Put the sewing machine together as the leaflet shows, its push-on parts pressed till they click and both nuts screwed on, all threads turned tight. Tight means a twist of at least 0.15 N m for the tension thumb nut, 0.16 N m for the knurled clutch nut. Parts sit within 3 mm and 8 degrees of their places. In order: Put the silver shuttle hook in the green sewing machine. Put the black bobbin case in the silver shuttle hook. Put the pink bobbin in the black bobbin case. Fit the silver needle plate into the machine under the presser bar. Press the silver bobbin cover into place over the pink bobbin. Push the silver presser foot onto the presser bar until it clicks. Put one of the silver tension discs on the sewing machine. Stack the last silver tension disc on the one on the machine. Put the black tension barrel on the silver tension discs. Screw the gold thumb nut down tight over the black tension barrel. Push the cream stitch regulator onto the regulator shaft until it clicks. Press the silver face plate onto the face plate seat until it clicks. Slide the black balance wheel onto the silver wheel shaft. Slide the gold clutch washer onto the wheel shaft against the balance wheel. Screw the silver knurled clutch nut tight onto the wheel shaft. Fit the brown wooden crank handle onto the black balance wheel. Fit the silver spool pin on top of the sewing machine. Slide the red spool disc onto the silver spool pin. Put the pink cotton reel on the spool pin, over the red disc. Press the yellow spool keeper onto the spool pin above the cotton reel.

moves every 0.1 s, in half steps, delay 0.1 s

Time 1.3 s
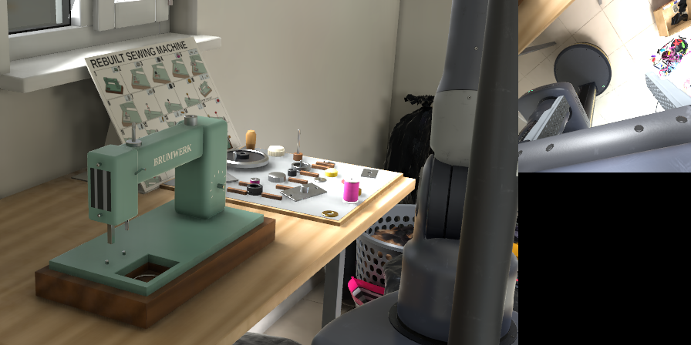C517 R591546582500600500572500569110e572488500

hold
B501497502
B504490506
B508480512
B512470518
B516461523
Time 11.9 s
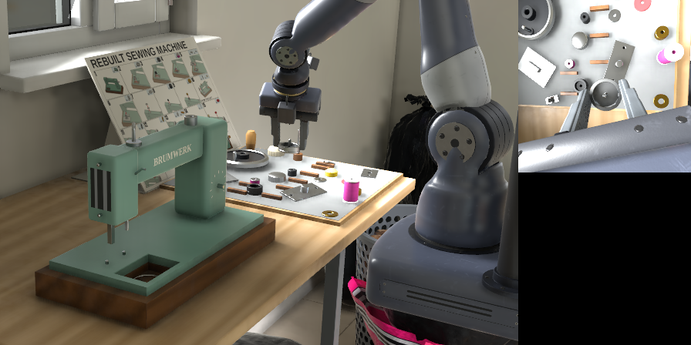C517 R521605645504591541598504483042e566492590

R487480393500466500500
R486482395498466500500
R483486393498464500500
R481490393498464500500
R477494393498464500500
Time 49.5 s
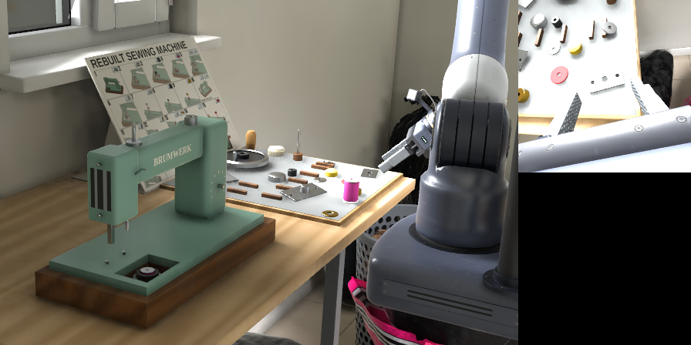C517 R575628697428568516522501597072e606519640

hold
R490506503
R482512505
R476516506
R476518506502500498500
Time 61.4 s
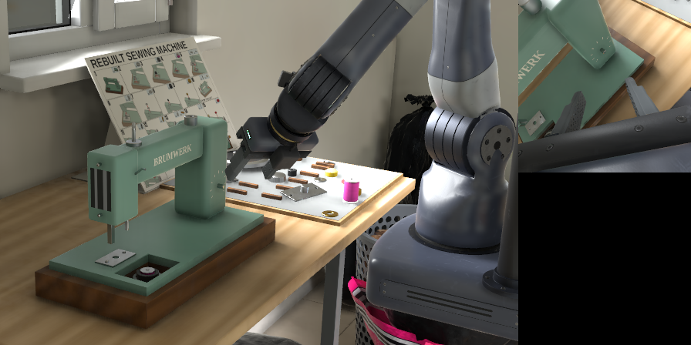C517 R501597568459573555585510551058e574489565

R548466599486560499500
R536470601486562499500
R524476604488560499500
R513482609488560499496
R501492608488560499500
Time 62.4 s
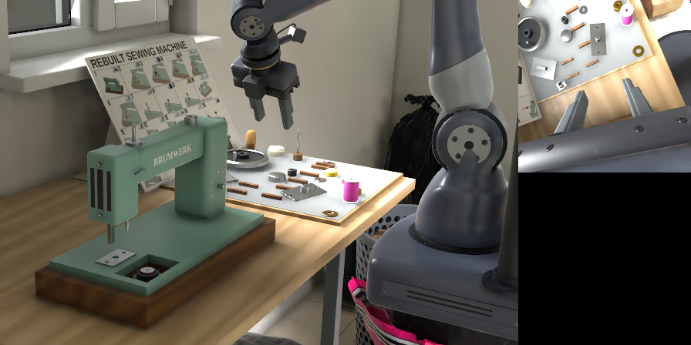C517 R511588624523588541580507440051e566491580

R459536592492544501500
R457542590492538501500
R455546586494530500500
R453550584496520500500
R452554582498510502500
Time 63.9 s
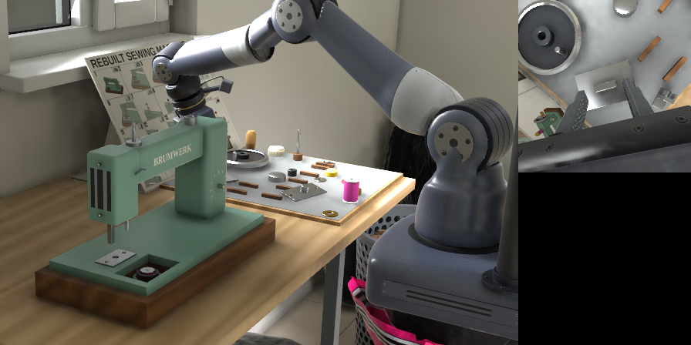C517 R482624679536591519547500412051e524539622

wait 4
R502498498
hold
hold
R500498500
hold
R504508502
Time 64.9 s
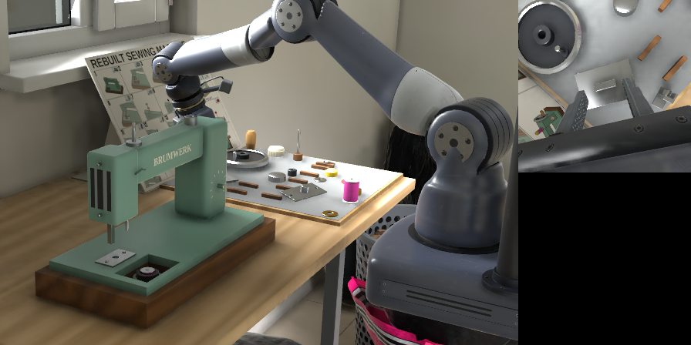C517 R481624679536591519547500412051e524538622

R508518503
R510526505
R510528503
R510522503
R508512501
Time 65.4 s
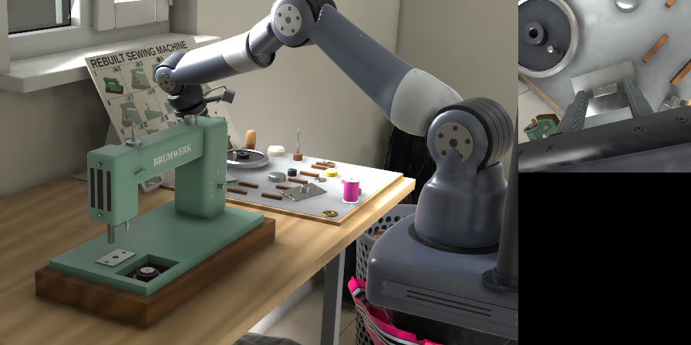C517 R483629680536591519547500412051e524540623

hold
hold
R500498500500500500460
R502498500500500500460
R502498500500500500460
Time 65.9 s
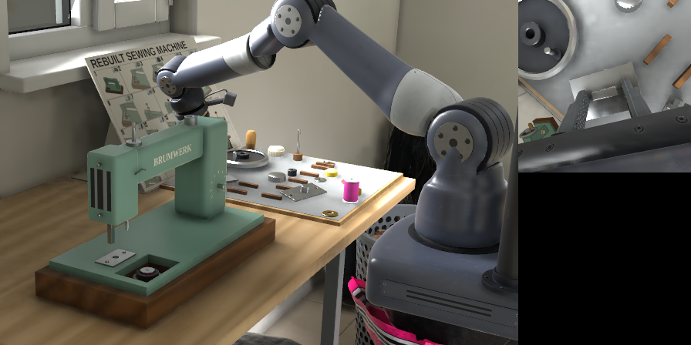C517 R483631680536591519547500412043e524541624

R502498500500500500461
hold
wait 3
R502490500
R504482496
R509466487500496502500
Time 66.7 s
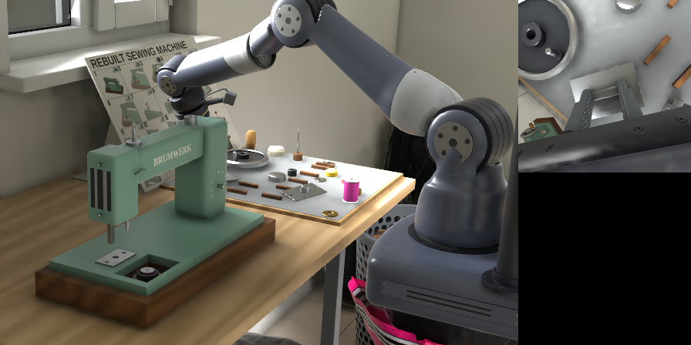C517 R484631680536591519547500412035e524541624

R516452479500494502500
R523442466498490502500
R532438451496484502500
R539434439496478502500
R545436432496476504500
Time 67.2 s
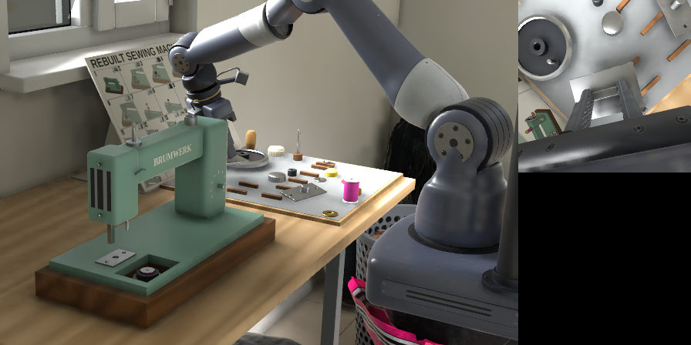C517 R490616671532592521556500417035e531525617

R546438426494474504500
R548442422494472502500
R547446416494470502500
R545450414492470503500
R545456412492468503500
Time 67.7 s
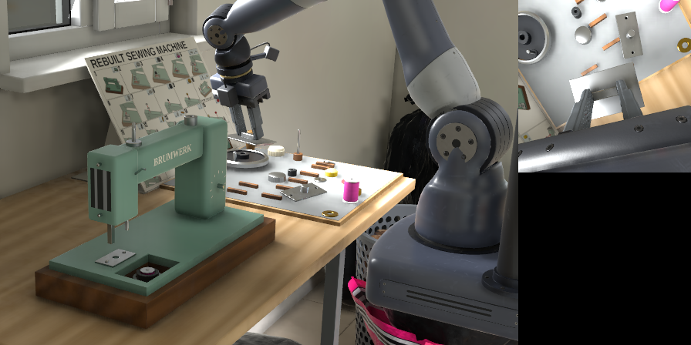C517 R502601650522594525576499435035e548502600

R543460408494466500500
R538466403494462500500
R532472401494462500500
R528478397496462500500
R522484396496460500500
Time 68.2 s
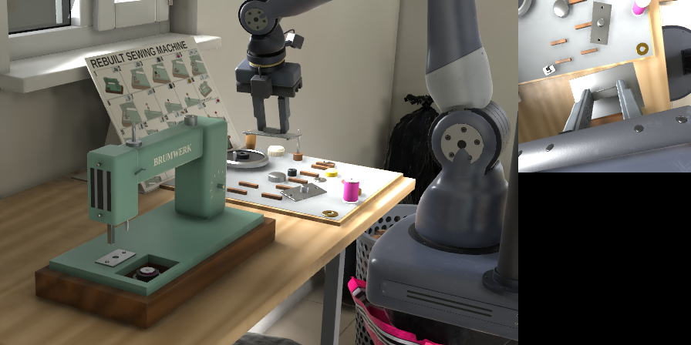C517 R512593627513596526592498462035e569491583

R516492394496458498500
R508498393498458498500
R497504390500456500500
R487510391500456500500
R477516393500454500500
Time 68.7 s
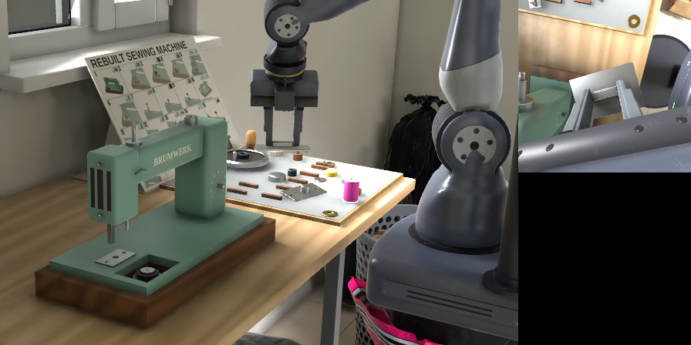C517 R515592595501596528600497505035e583488574

R470520396502454502500
R460524401502456502500
R452526403502456502500
R442530406502454504500
R437530411502456506500
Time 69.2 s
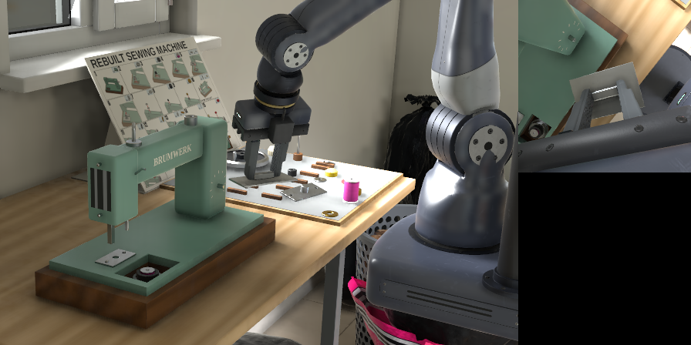C517 R506598568488595529589497545035e577489570

R431532415504458506500
R425534418504458506500
R422536422502460506500
R418534426502462506500
R419534434502466506500
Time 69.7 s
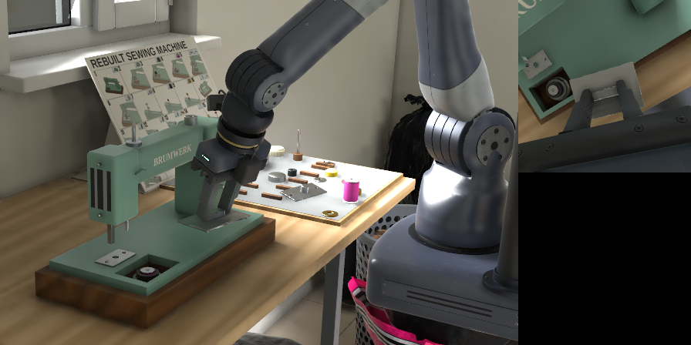C517 R487608546473593525565498576035e559494559

R419532442500470506500
R426530452500476506500
R437524463500484506500
R454518478500490504500
R471510488
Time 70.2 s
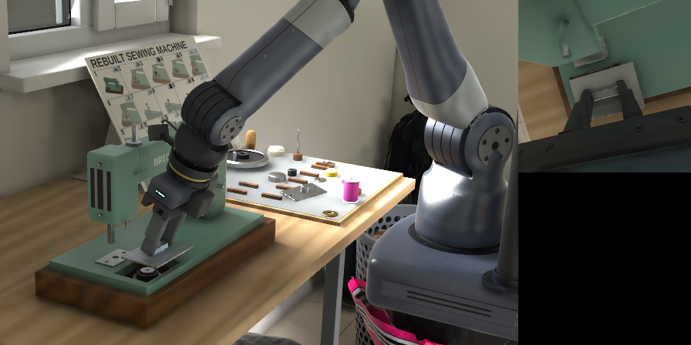C517 R468615532464591520547499588035e544503550

R488502497
R496500500
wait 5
R502498502
hold
hold
R502498502
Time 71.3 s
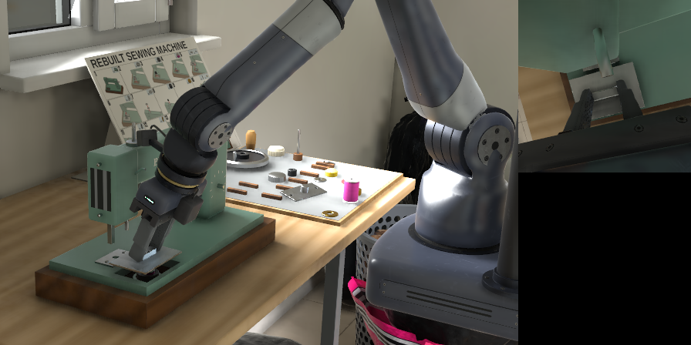C517 R465617531464591519546500589035e541506549

R504500502
R504504502
R504506502
R504506502
R504506502
R502506502
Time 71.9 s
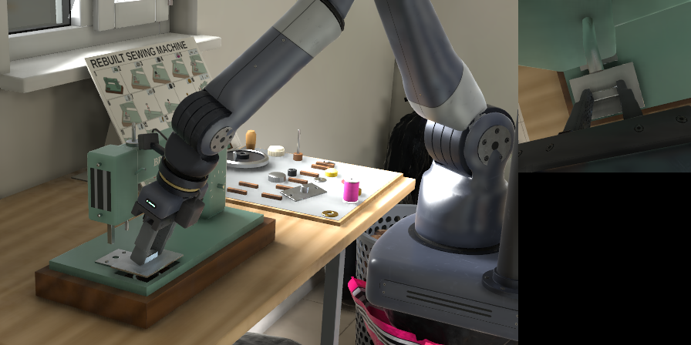C517 R466618532464591519546500589035e541506549

R502506502
R502504502
R502504502
hold
hold
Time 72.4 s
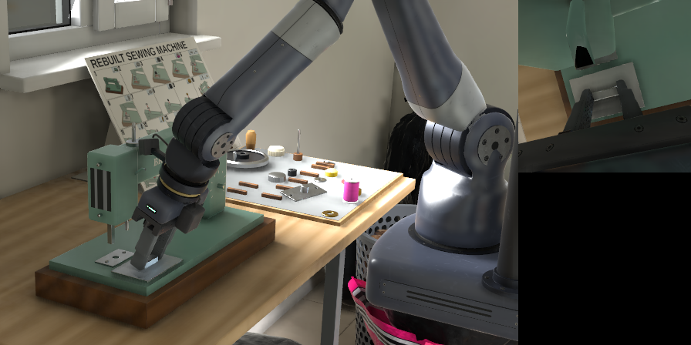C517 R466620532464591519546500589035e540507548

R502502502
R502504502
R502508502
R502512502
R502514502
R502518502
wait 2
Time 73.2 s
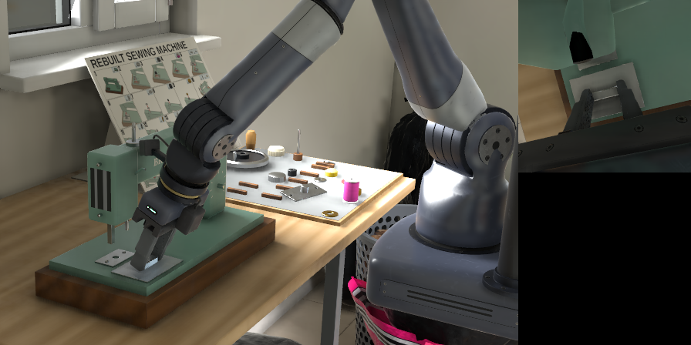C517 R466620532463591520546500589035e540507548

hold
hold
R502508502
R502500502498500498510
R502498502
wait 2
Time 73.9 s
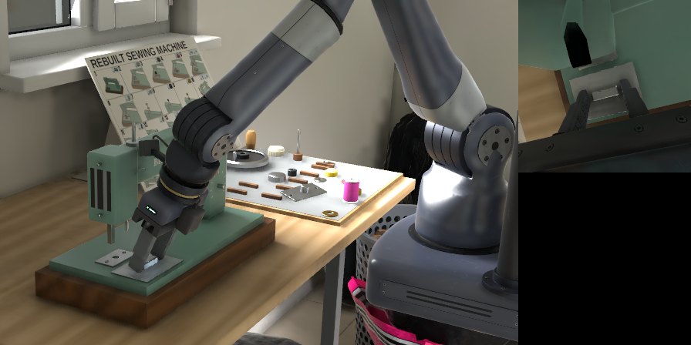C517 R466620532463591519546500589045e540507548

hold
R502498502
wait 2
R506490500
R510482499
R521470506500506500500
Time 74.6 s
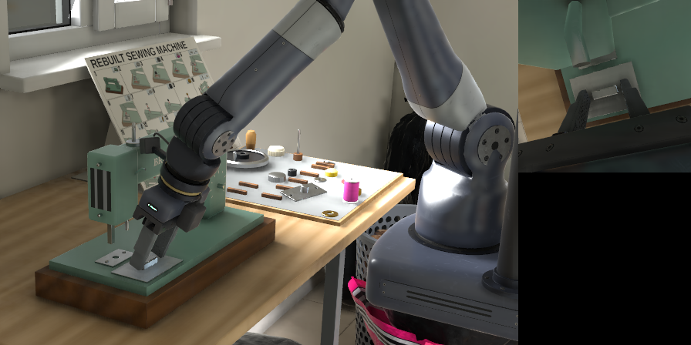C517 R466619532464591519546500589045e540506548

R533458517500514498500
R549450532498522498500
R562450547498532498497
R569450561498540498500
R572450571498546498500
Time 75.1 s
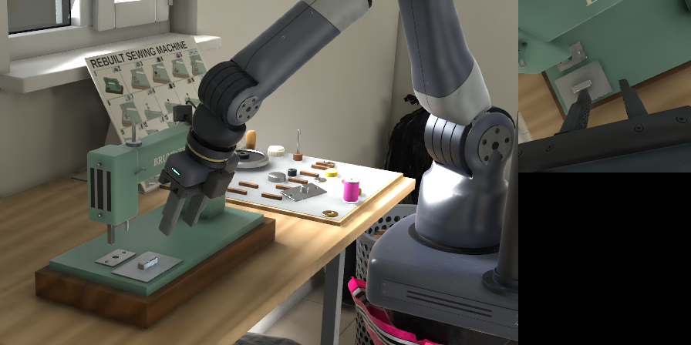C517 R478607540469592524563501578042e551499554

R572452577498550498500
R570454579498552498496
R569456585498556498500
R565460587496556498500
R561462591496558498500
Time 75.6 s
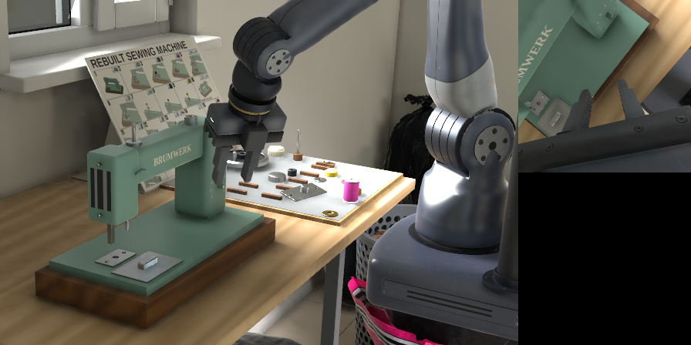C517 R497595561484593533592502540038e568491565

R558464596498562498496
R550472598498562498500
R540478601498562500497
R530486604498562500500
R522492605498562500500
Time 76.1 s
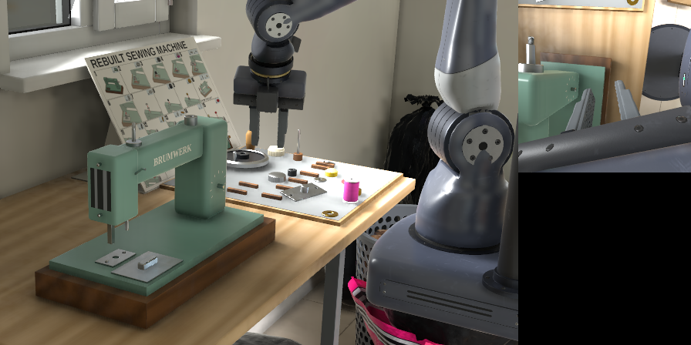C517 R510587587503594533599502484031e580488572

R511500608500564500500
R501510608500564500500
R490520605500562500500
R480526602502562500497
R472534599502562498500
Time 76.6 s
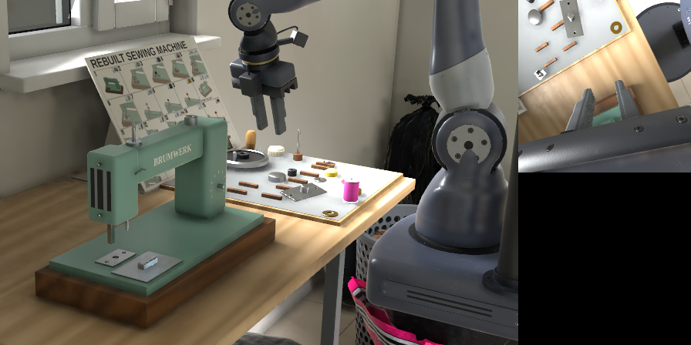C517 R511590614520595524573502432030e570490579

R463542595502560498500
R457548590502558500500
R453552584500556500500
R450554578500554500500
R448558572500550498500
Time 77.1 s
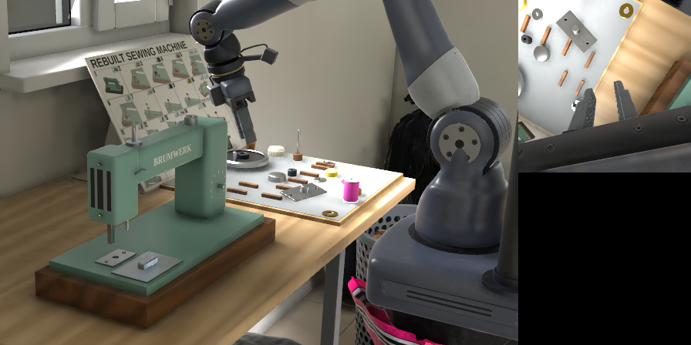C517 R499602638532594509526500403028e547502596

R443562569500546498500
R445562561500542498500
R452556552500536500500
R457552542502530500500
R472536526502518500500
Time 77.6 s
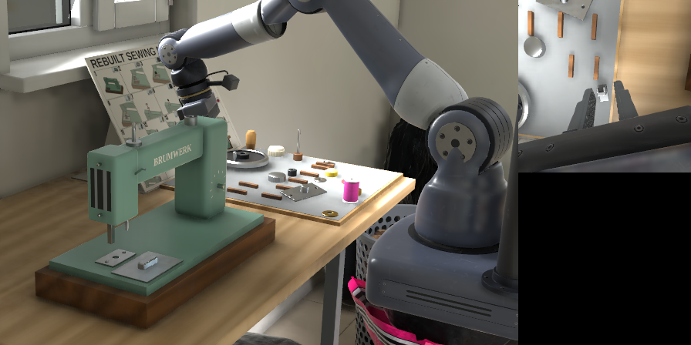C517 R484617655535594495486500401028e529525614

R485522515500508500500
R494508506500504502500
hold
hold
hold
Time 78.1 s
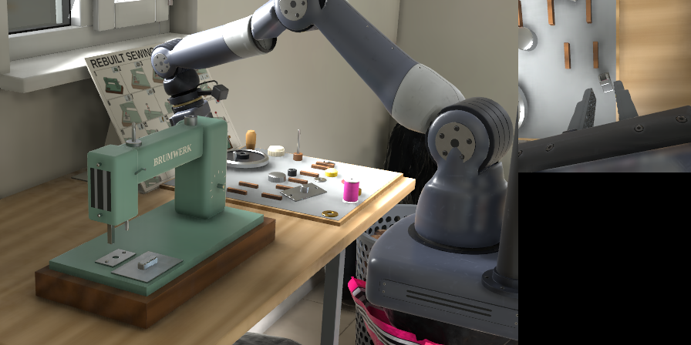C517 R481622657534594493479500402028e525533618

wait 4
R504506498
R506516498500502500500
R510524497500504500500
R512528497500504502500
R512526497
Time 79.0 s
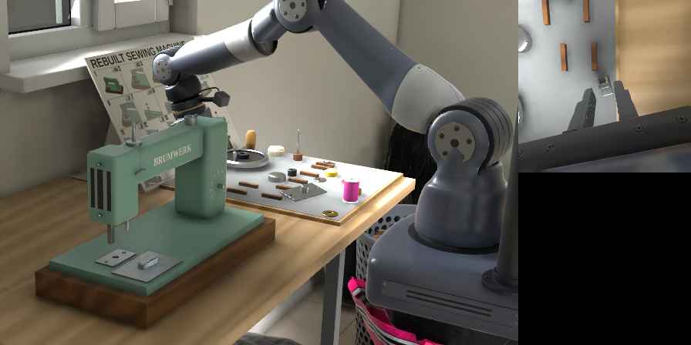C517 R482625657534594492478500402028e525534619

R510520497
R506514498
R504508500
R504504500
hold
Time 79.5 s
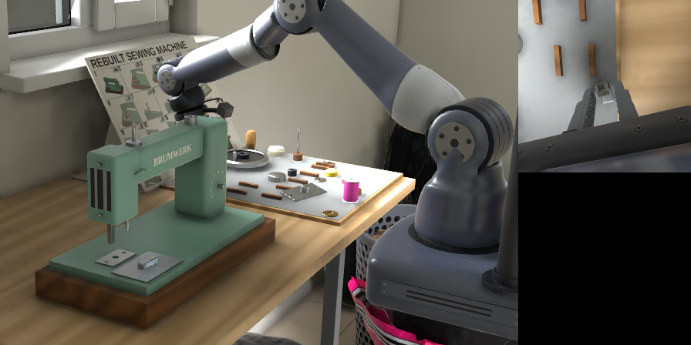C517 R483630657533594492477500403028e525534619

hold
R502498500502500500472
hold
R500498498500500500500
R500498500
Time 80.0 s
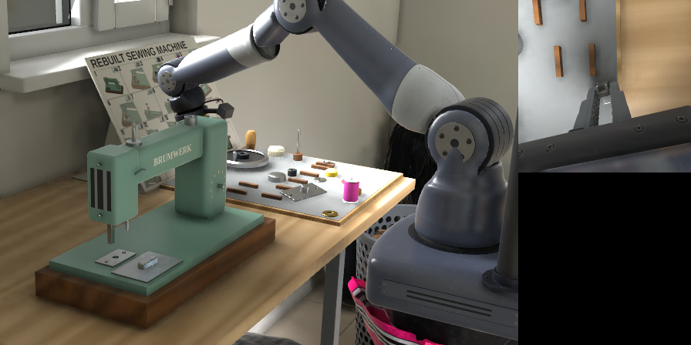C517 R484631657533594493477501403018e525534619

R502498500
hold
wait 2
R502492500
R502480498500498500500
R506462494500494500500
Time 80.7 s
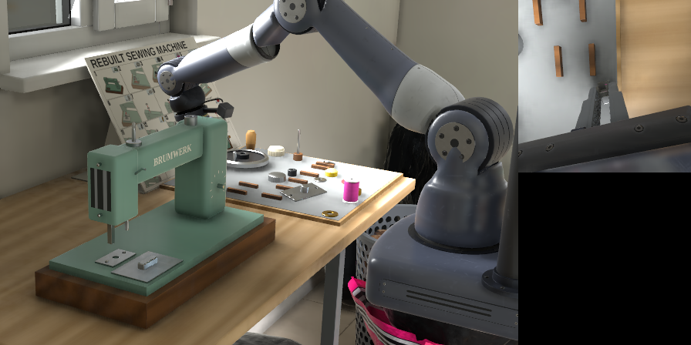C517 R484630657533594493477500403014e525534619

R513444487498486500500
R524428476498474502500
R533422463498462502500
R540420449496452500500
R545428440496448500500
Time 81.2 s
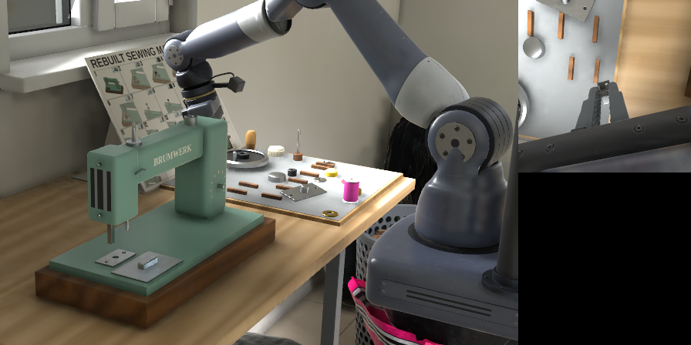C517 R488615652533594498496499400014e532520612

R547434436496446500500
R549440432496442498500
R544446426496440498500
R542452424496438498500
R536458423496438498500
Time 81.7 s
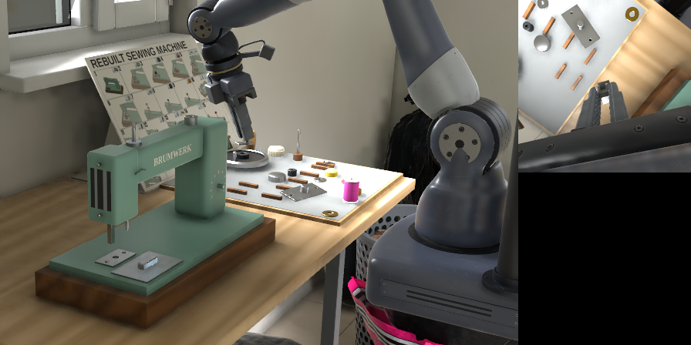C517 R499599636531594511543496410014e549500594

R532462419498438498500
R525468416498440498500
R519474414498438498500
R509482413498438500500
R503490409498438500500
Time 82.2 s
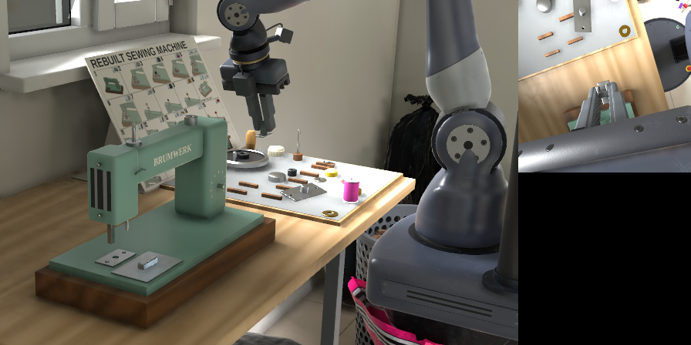C517 R508588611520594526589494455014e567491579

R493498410498438500500
R483504409500438500500
R473512410500438502500
R465522413498438502500
R457530413498438502500
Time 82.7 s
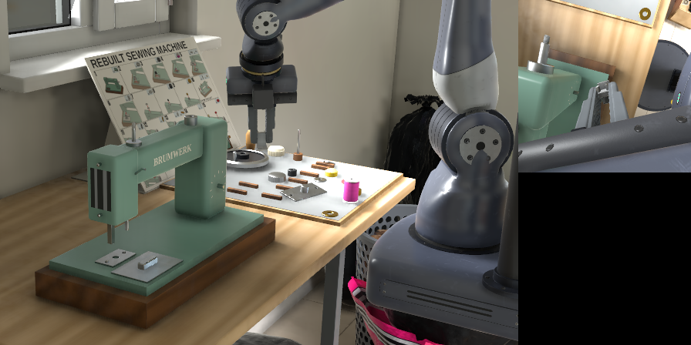C517 R507588589504594533600494506014e576489572

R451536416498440504500
R445544420498440504500
R444550426496442504500
R440558431496444504500
R441562438496448504500
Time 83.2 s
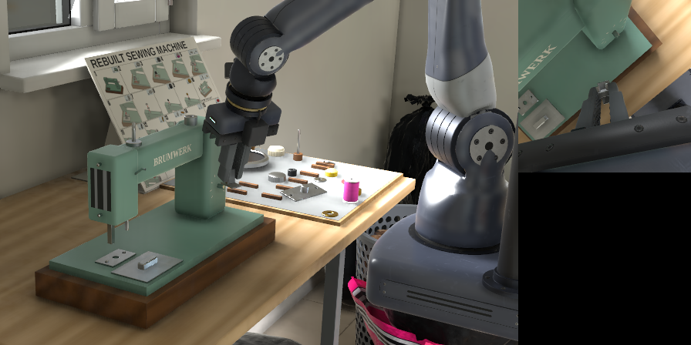C517 R493599564481594528577496564014e567491567

R450564450496456504500
R463560463496466504500
R476546478498478502500
R487528491498488502500
R494512498
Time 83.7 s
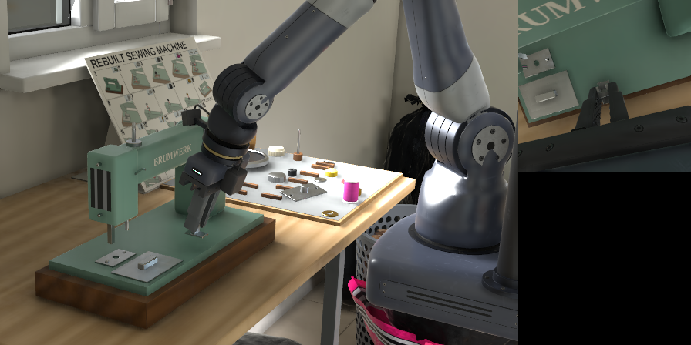C517 R482614552471594518549499587014e552497560

hold
R500500502500500500500
R502500502
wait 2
R502500504
hold
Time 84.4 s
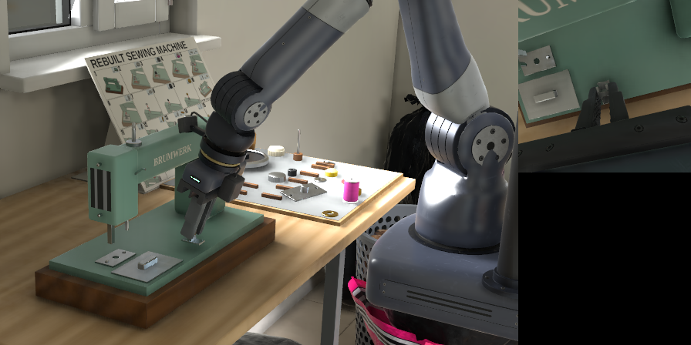C517 R480616551469594516546500589014e551498560

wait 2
R500500502
R500502502
R502506504498500498500
R502508504
R502508502
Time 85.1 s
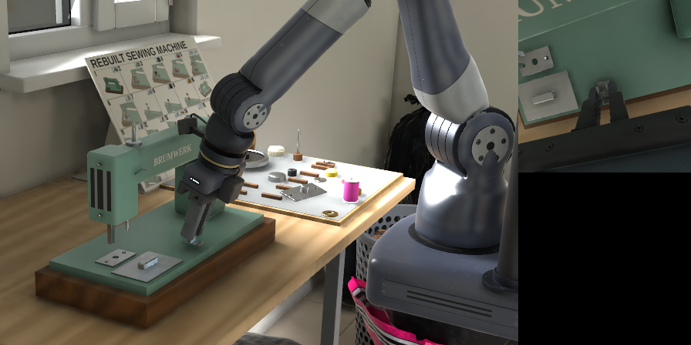C517 R480617552470594516546500589014e550498560

R502506500
R502504500
R500504502
hold
R502500502
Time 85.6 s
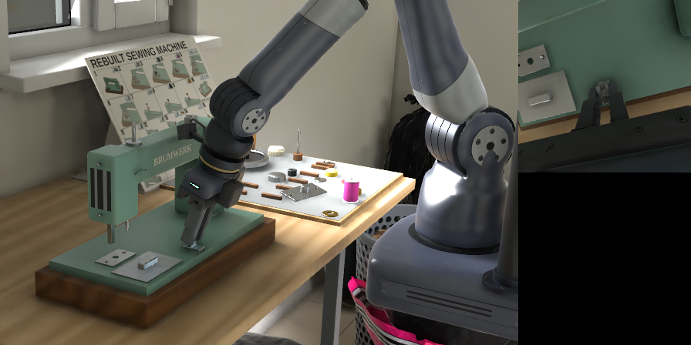C517 R480619552470594515546500589014e548499560

hold
hold
R502500502500500498511
hold
hold
hold
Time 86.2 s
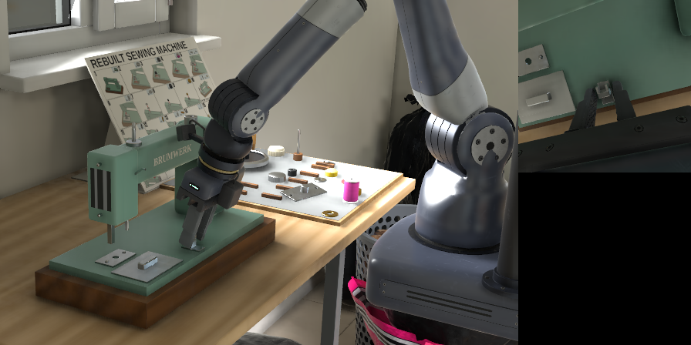C517 R480620552471594515546500589025e548499560

R500498502500500504500
R500496502505500510500
R502496502509500517500
R504496502512500523500
R504498502514500527500
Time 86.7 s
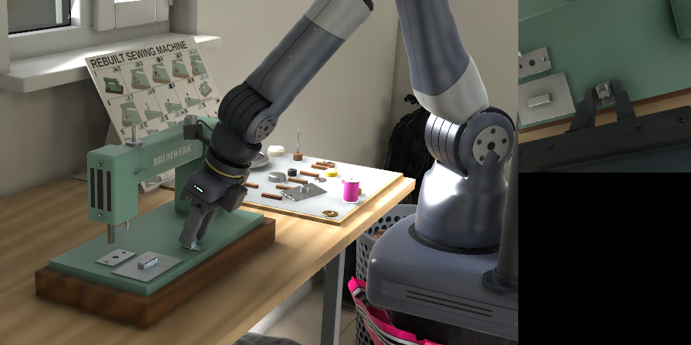C517 R480619552462590520546500589025e549498559

R504498500514500529500
R504500500514500529500
R504500500515500531500
R502500500515500531500
R502500500515500531500
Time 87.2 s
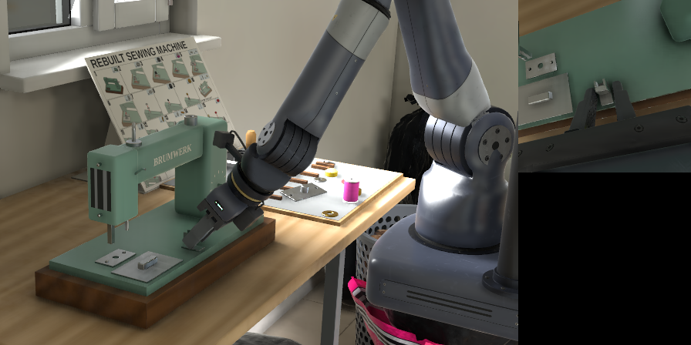C517 R481619552439573531546500589025e549500552

R502500500514500527500
R502500500510500521500
R502498500505500514500
R502498502
hold
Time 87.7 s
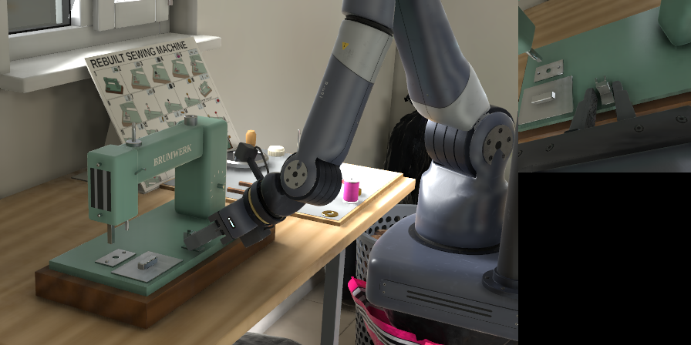C517 R481619551426557537545501589025e545505544

hold
R500500502500500500475
hold
hold
hold
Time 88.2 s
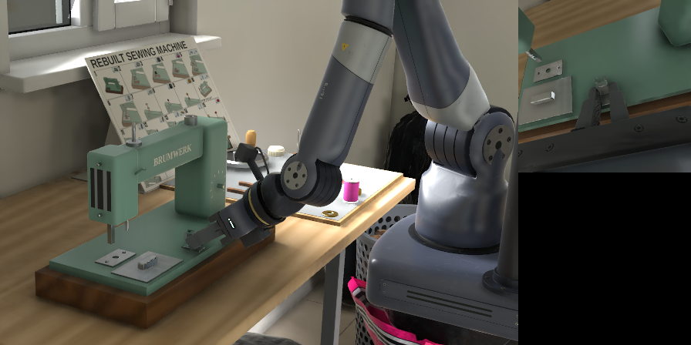C517 R481619551426557537545501589015e544505544

hold
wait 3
R502492500
R500482498
R495470488
R488460475
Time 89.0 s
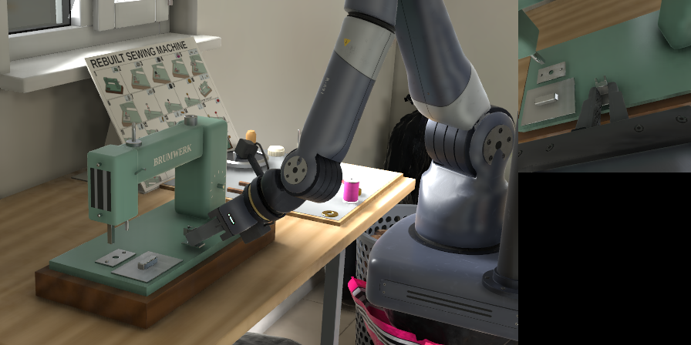C517 R481617551427557537546501589014e546504545

R474460454
R461466437
R451482436
R443496442
R443512460
